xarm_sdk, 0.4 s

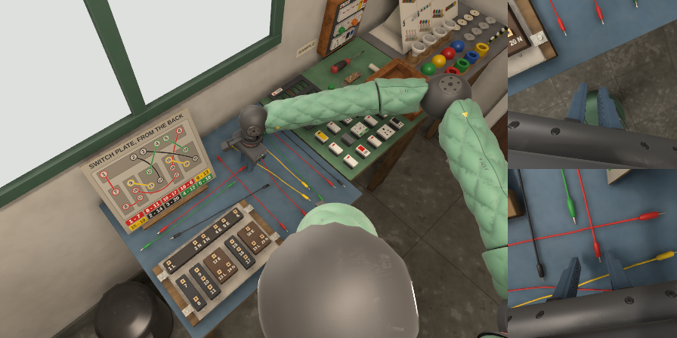R 865 -155 36, 0 14 -99, 100 1 0, 37. L 499 -111 112, 20 -15 -97, -60 -80 0, 17. Base. Camera 394 245 1028, 38 -35 -86, -66 -75 2
right.set_servo_cartesian([865.5, -154.7, 35.7, 179.8, -8.0, 90.7])
right.set_gripper_position(287)
left.set_servo_cartesian([499.0, -111.5, 112.4, 180.0, -14.2, -36.9])
left.set_gripper_position(129)
base.move(0.0, 0.0, 0.0)

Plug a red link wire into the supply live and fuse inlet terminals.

right.set_servo_cartesian([864.6, -136.0, 11.7, 180.0, -8.1, 91.3])
left.set_servo_cartesian([499.0, -111.6, 112.4, 180.0, -14.2, -36.9])
